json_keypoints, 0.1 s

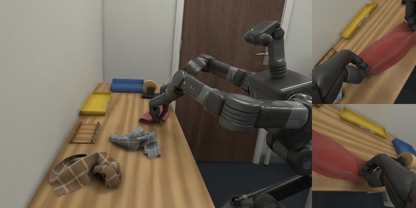R 537 -223 823, 6 13 -99, 93 -36 1, 0, tips 14 58 114, 21 48 122, 5 46 114, -10 40 66, -21 40 59. L 593 -28 823, -5 -10 -99, -89 46 -1, 0, tips 15 -45 122, 25 -52 126, 7 -52 125, -10 -43 56, -22 -42 52. Base. Camera 710 984 1231, -9 -94 -32, -100 8 6
{"right": {"points": [530.0, -238.6, 942.2, 527.5, -219.7, 823.3, 546.1, -226.9, 823.5], "thumb": [13.9, 58.5, 114.0], "index": [21.1, 48.4, 121.5], "middle": [4.7, 46.1, 113.7], "ring": [-9.8, 39.9, 65.9], "little": [-21.2, 39.5, 59.2]}, "left": {"points": [598.4, -15.8, 942.5, 584.1, -22.9, 823.1, 601.9, -32.2, 823.3], "thumb": [14.7, -45.2, 122.3], "index": [24.7, -52.2, 125.7], "middle": [7.4, -51.6, 125.1], "ring": [-10.5, -42.7, 56.5], "little": [-21.9, -41.5, 51.6]}, "base": [0.0, 0.0, 0.000]}

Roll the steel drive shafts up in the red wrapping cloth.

{"right": {"points": [529.9, -238.6, 942.2, 485.7, -203.7, 823.0, 587.8, -242.9, 823.8], "thumb": [11.4, -17.0, 119.5], "index": [19.6, 108.9, 120.5], "middle": [5.2, 76.7, 124.2], "ring": [-9.9, 39.8, 65.9], "little": [-20.9, 39.6, 59.3]}, "left": {"points": [598.4, -15.8, 942.5, 574.7, -18.0, 823.1, 611.2, -37.2, 823.3], "thumb": [15.0, -25.2, 124.7], "index": [23.8, -68.0, 126.2], "middle": [7.1, -68.1, 125.9], "ring": [-10.5, -41.1, 63.6], "little": [-20.9, -40.0, 57.7]}, "base": [0.0, 0.2, 0.000]}
